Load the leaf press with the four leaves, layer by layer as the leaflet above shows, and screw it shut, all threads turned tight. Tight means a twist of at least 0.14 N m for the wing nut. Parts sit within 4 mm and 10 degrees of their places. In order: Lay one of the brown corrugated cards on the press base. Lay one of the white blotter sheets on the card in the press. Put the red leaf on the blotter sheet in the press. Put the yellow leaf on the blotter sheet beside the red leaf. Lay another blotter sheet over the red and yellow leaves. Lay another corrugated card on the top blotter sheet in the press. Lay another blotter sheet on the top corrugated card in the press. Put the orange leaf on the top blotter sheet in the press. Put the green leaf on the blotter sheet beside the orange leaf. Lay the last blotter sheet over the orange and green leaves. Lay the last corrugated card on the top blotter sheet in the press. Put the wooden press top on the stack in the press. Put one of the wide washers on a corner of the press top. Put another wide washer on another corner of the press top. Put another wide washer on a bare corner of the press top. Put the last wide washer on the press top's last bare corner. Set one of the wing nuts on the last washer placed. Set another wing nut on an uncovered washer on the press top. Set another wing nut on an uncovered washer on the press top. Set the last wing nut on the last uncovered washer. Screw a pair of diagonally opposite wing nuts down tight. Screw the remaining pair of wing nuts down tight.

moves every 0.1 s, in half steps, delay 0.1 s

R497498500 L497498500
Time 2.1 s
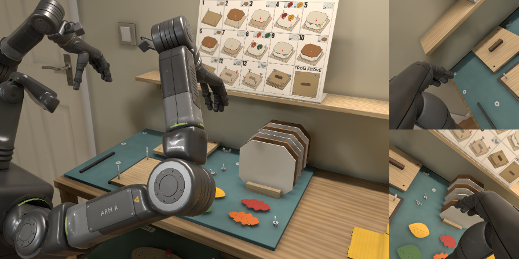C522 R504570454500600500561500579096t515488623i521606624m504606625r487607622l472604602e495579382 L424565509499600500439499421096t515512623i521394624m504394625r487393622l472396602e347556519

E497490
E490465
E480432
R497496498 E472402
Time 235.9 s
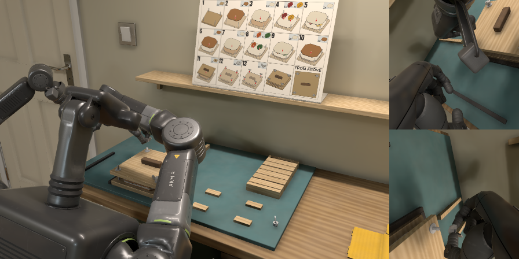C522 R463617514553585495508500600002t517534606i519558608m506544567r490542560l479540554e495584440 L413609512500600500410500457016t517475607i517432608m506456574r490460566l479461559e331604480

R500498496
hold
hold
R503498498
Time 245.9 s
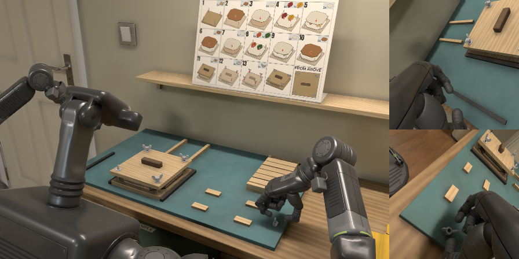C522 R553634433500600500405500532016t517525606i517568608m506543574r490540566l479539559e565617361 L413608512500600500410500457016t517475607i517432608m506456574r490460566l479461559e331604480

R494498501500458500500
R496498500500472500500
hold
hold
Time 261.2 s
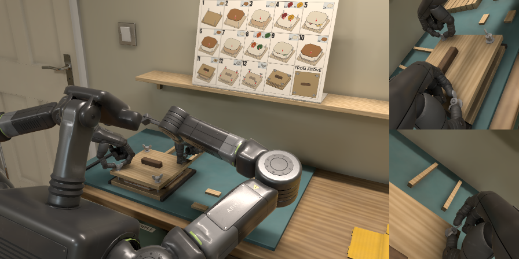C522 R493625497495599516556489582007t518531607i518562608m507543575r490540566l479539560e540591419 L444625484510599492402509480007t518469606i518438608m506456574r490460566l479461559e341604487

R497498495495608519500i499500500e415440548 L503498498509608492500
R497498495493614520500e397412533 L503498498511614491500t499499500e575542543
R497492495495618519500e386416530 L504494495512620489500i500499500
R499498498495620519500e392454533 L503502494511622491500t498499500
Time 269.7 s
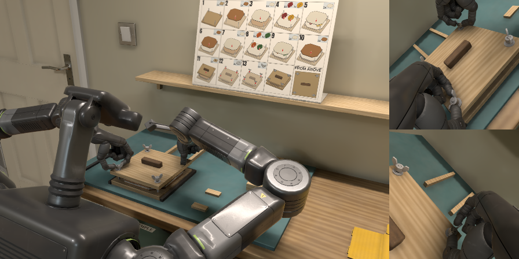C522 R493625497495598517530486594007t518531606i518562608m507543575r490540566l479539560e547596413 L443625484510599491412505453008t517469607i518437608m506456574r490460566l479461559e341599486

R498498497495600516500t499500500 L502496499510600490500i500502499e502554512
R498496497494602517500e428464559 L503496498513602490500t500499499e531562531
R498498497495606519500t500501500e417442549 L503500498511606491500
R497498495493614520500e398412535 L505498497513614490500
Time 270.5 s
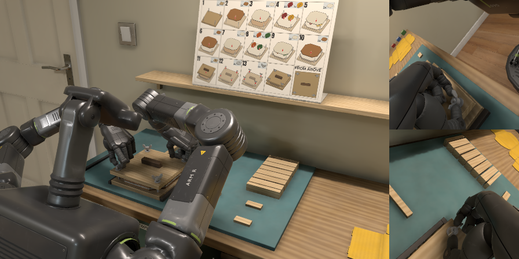C522 R492625497496599517597508479007t517531607i518563608m507543575r490540566l479539560e513573428 L444625484511599491447514583007t518469606i518438607m506456574r490460566l479461559e361613498

R503482496506408485500 L498484497492408509500i500499500
R503472496505382481500 L498474497488382511500t500499500e417474462
R503472496505384481500 L499472498487384510500t501501500e431468463
R504478500505390481500 L497478499487390510500e450464468
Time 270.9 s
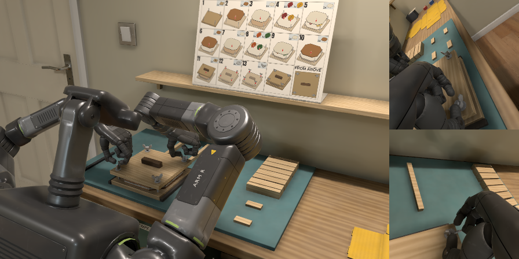C522 R493621496495599517587496550006t518532606i518563608m507543575r490540566l479539560e527570417 L444621484510599492404512525006t517468606i518437607m506456574r490460566l479461559e346608491

R503484501506394483500 L499484498489396509500e471462477
R503490501505396484500 L499490498489396509500e489454485
R502494499505398484500 L498494497489396509500
R500500500505402484500 L498498497489400509500
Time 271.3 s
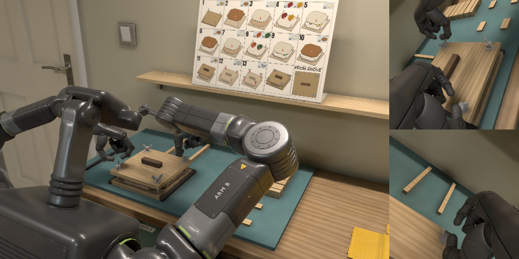C522 R493619497496599516528486595006t518532606i518563608m507543575r490540566l479539560e542577407 L443619484510599491413505452007t518468606i518437607m506456574r490460566l479461559e343599488

R500500500506408485500 L500498496489406509500
R501498502507410487500 L500498496491410508500e560440512
R500496500505412488500 L500498496491410508500
R500496500504412486500e511582533 L500498496491412508500
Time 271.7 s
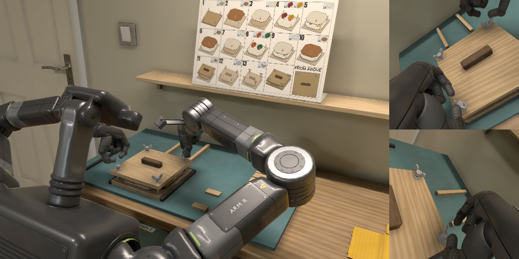C522 R493619497495599516463483591006t518532606i518563608m507543575r490540566l479539560e550589405 L443619484511599492461497408007t518468606i518437607m506456574r490460566l479461559e354588490

R498498501505408484500e496606558 L500498496489408509500e583438501
R500502500505402484500e475604574 L500498496487402510500
R499502498506396483500 L500500496488396511500e584430482
R496508497507388480500 L500508496488388511500e581436477
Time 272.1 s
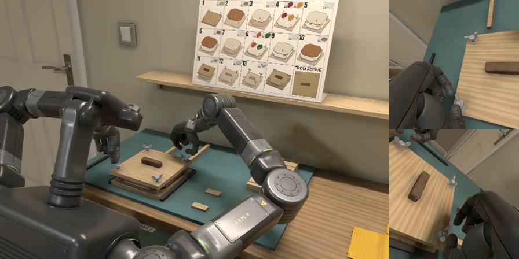C522 R493619498495599516412488546006t518532606i518563608m507543575r490540566l479539560e546607418 L443620483511599491529488405007t518468606i518437607m506456574r490460566l479461559e371575489

R495516498506396483500 L500516496490396510500e569442472
R495526498503438489500 L500526496494438506500e540472485
R499528498502478495500 L501526497498478501500
R501516497 L499516498
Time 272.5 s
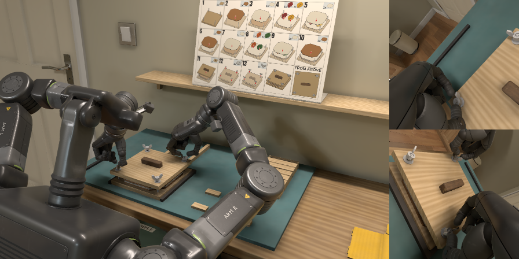C522 R492624498495599516400495499006t518532606i518563608m507543575r490540566l479539560e538608426 L443624483510599491571487431007t518468606i518437607m506456574r490460566l479461559e380567485

hold
hold
L500498496
R499498498499514503500 L501498497502514499500
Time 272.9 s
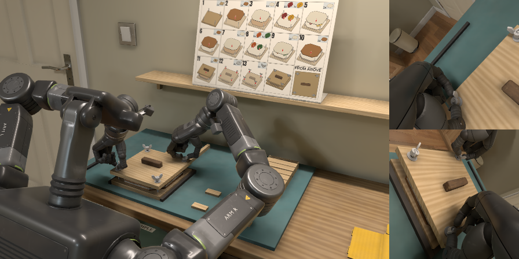C522 R492625498495598517400496499006t518532606i518563608m507543575r490540566l479539560e538608426 L443625483511599491571486430007t518468606i518437607m506456574r490460566l479461559e380568486

R502500499498556508500 L499498498506558494500
R502498499497596515500 L499498498508596491500e431530511
R503498496496608518500 L499498498512608489500
R503498496497604520500 L500498500513604490500t499500500
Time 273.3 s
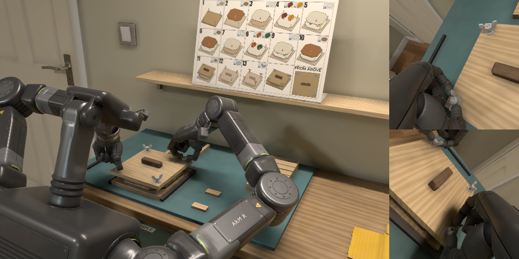C522 R493625498497599517415488552007t518532606i518563608m507543575r490540566l479539560e548610416 L443625483511599491522488403007t518469606i518437608m506456574r490460566l479461559e368573487

R501498497496596518500t500500501i500499500 L498498501511596491500i500501500
R501498497496594518500 L500498500511594491500e412564499
R500498496495594516500i500499500e503474489 L500498500511594491500i500502500
R500498496495594516500i500499500 L500498500511596491500
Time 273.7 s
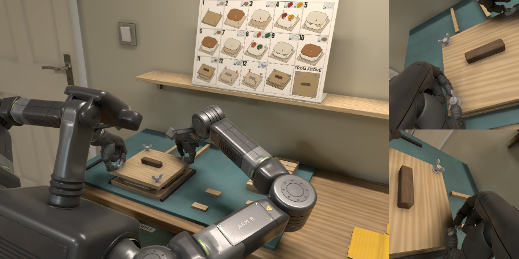C522 R493625497496599516469483594007t517531607i518563608m507543575r490540566l479539560e552604409 L443625483510599491455496411007t518469606i518437608m506456574r490460566l479461559e351586487

R500498496496598518500 L502496499511598491500
R498498497496600518500t501500499 L502496499510598490500
R498498497495598516500 L502496499512598489500i500502499
R498498497495598516500e442462556 L502496499512598489500
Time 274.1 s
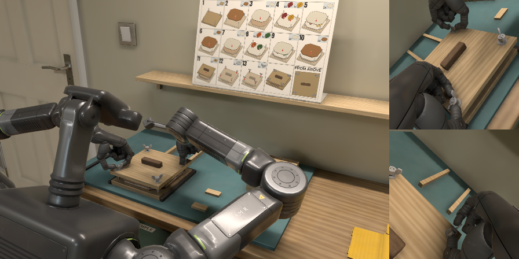C522 R493625497495598517538486591007t517531607i518562608m507543575r490540566l479539560e545598416 L443625484510599490408506462007t517469606i518437609m506456574r490460566l479461559e340599486

R500498496495600516500 L503496498513600490500e521560525
R497498495494604517500e424446552 L503498498513604490500e549572541
R495498496492612518500t501501500e408414540 L503500498513610490500i501502498
R495496496492616518500e392400529 L503500496513616490500e580536544
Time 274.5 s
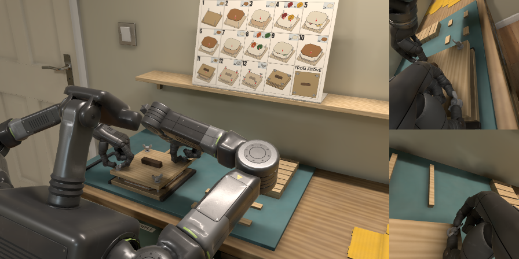C522 R493626497495598517591498541007t517531606i518562608m507543575r490540566l479539560e531586425 L444625484510599491407513535007t518469606i518438608m506456574r490460566l479461559e347611492

R497494495493620520500t501501500e386412523 L502498495515620489500
R498496497495606519500e407460530 L503500496511606491500i500501499
R501490497498524505500 L503492496503524498500
R503488496501438490500 L501490497494436506500i500501500
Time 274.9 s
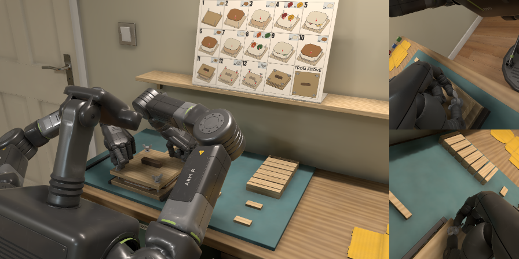C522 R492625497495598517598508482006t517531607i518562608m507543574r490540566l479539560e515575429 L444625484510599490445514582007t518469607i518438607m506456574r490460566l479461559e361614498

R503476496505390481500t502501499 L496478497490388510500i500500501
R503470496507382480500t501501499e574488440 L496472497488382511500i500499501
R503474498505386481500e579502437 L499474498489386509500
R504480500505392481500t499499501e578518442 L500480500489392509500
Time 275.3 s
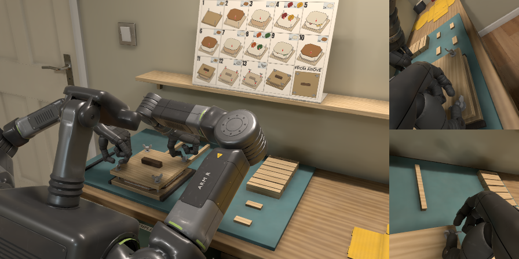C522 R493620497495598517581494558006t518532606i518562608m507543575r490540566l479539560e530572416 L443620484510599492402511515007t517469606i518438608m506456574r490460566l479461559e346609491

R503488501505396484500e576534448 L499488498488396507500
R500492500505396484500e570544454 L498492497488396507500
R502498499505398484500e563552460 L498498497489398509500
R502498499506402485500 L501498497489402509500
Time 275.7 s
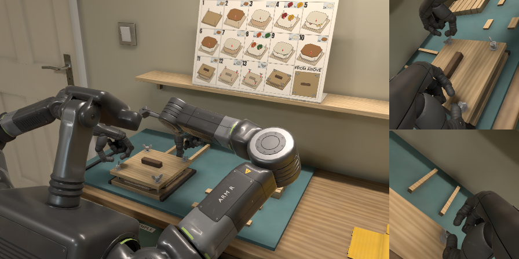C522 R493619497496599516519485597006t518531607i518562608m507543575r490540566l479539560e544580407 L443619484511599491417504444007t517469606i518438608m506456574r490460566l479461559e345600489

R503498501506408485500 L501498497489404509500e556440514
R501498502506410485500 L500496496489408509500e564428508
R498496501506410485500e515566519 L499496494492410509500
R498498501504410486500e503594546 L499498494490408510500
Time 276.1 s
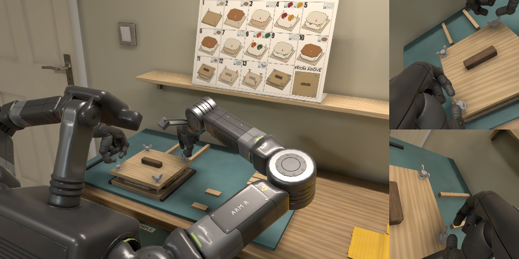C522 R493619497496599517454483587006t518531607i518562608m507543575r490540566l479539560e550592406 L443619483511599491470495405007t517469606i518438608m506456574r490460566l479461559e357587491

R498498501505406484500e482608570 L501498497489404509500e582432495
R499500498506398483500e460588580 L501498497487398510500e579424481
R496506497505390481500 L499504494488390511500e578422472
R496514497505388481500 L499514494488388511500e575440474
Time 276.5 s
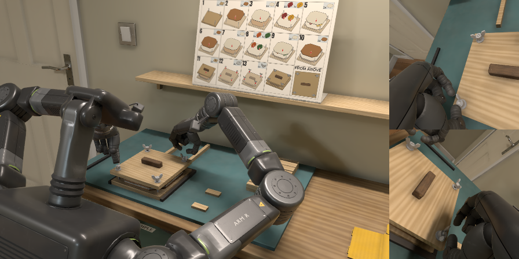C522 R493620498495599516407490534006t518531607i518562608m507543575r490540566l479539560e544608421 L443620483511599491542487410007t517469606i518438608m506456574r490460566l479461559e374572488

R495522498504420486500 L500522496492422507500
R496528497 L499528498
R501522497499530503500 L500522500503532496500
R503508498498584513500 L500508500509584492500
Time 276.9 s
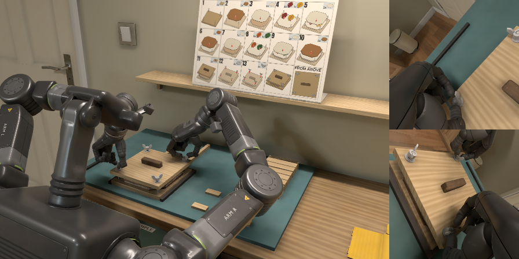C522 R492625498495599516401494508006t518531607i518562608m507543575r490540566l479539560e539610425 L443625483511599491563486424007t517469606i518438608m506456574r490460566l479461559e379570487

R504498495496608518500 L499498498513608490500
R503496496496606518500e552494437 L499496498513606490500
R501496497496600518500t500500499i500500499 L500498500510600490500
R501496497496596518500 L500498500510596490500
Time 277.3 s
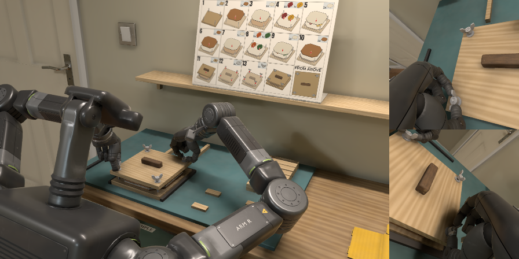C522 R493625498496599516434485574007t517531607i518563608m507543575r490540566l479539560e550610412 L443625483510599491493491401007t518469607i518437608m506456574r490460566l479461559e362580489

R501496497498594517500e509460479 L500498500511592491500i500501500
R500496496497594515500t501501500i500499500 L500498500511594491500
R500496496495598516500i500499500e484452512 L502498499511598491500
R500498496496600518500 L502498499511600491500i500502499e440558483
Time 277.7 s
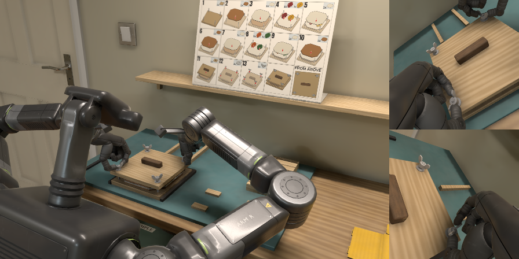C522 R493625497496599516496484599007t517531606i518563608m507543575r490540566l479539560e550601410 L443625484510599491432500427007t518469606i518437609m506456574r490460566l479461559e346594488

R500498496496602518500 L502496499512600489500
R498496497495600516500 L502496499512600489500
R498498497494602517500e435468560 L503498498513602490500e512564521
R498498497494604517500t502501499e426456556 L503498498513604490500i500502499e540566535
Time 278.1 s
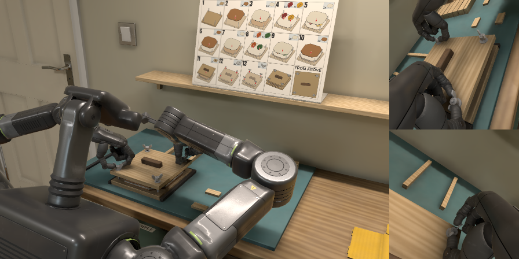C522 R493625497495598517564490576007t517531607i518562608m507543575r490540566l479539560e540594420 L444625484510599491401509491007t518469607i518437608m506456574r490460566l479461559e341605488

R497498495495610519500e413424542 L503498498513610490500
R497498495493614520500t502502499e395402529 L503498496513616490500i500501499e574532541
R497496495493620520500e386410525 L503498496515620489500
R499498498493618520500e392452533 L503500496513618490500
